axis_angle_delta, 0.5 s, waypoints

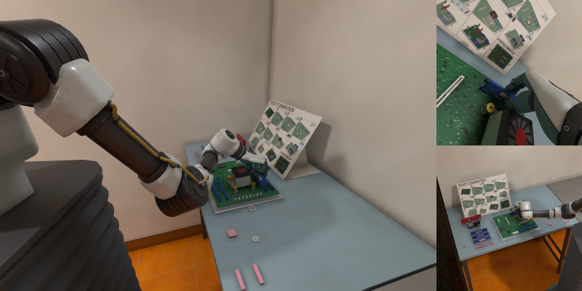R 421 -561 54, -3 -18 -98, 23 -96 17, 0, tips 13 44 123, 24 58 126, 5 59 127, -10 43 56, -22 42 51. Base. Camera -283 -444 510, 91 5 -41, 3 -100 -6

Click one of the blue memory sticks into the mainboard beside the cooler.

position: -0.5 0.2 -1.4; rotation: -0.05 0.75 -0.65 1.2; thumb: 0.6 3.0 -1.7; index: -0.4 -1.9 -0.9; middle: -0.1 -2.3 -1.3; ring: 0.0 0.0 0.0; little: 0.0 0.0 0.1
base: 0.0 0.0 0.0
